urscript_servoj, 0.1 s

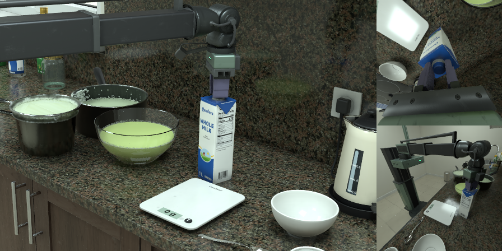R joints 14 228 228 0 -90 -156, 879 -206 243, 1 0 -100, 61 79 0, 26. Torso joints 865. Camera -286 -1144 689, 70 63 -34, 67 -74 3
servoj([0.2434, 0.228, 0.228, 0.0017, -1.5672, -2.7290])
rq_move(184)
set_torso([0.865])

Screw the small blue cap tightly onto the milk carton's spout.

servoj([0.2421, 0.229, 0.229, -0.0021, -1.5754, -2.3088])
rq_move(255)
set_torso([0.864])
